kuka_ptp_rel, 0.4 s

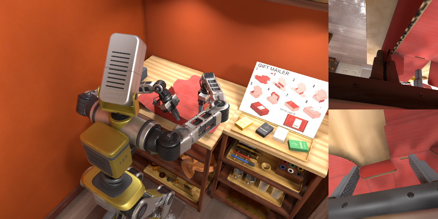R joints 89 19 -96 58 -88 83 -50, 576 -133 50, 2 0 -100, -100 1 -2, 95. L joints 62 25 -69 103 -101 69 -21, 407 -52 55, -1 -59 -81, 100 -2 0, 3. Torso joints 318. Base. Camera -463 -555 1036, 61 42 -67, 55 -83 -2

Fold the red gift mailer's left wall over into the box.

R: PTP_REL {A1 2.78, A2 4.80, A3 0.55, A4 10.81, A5 0.42, A6 2.07, A7 6.18}
R: GRIP(92.4)
L: PTP_REL {A1 0.00, A2 -0.05, A3 0.01, A4 -0.15, A5 0.06, A6 0.01, A7 -0.10}
L: GRIP(0.0)
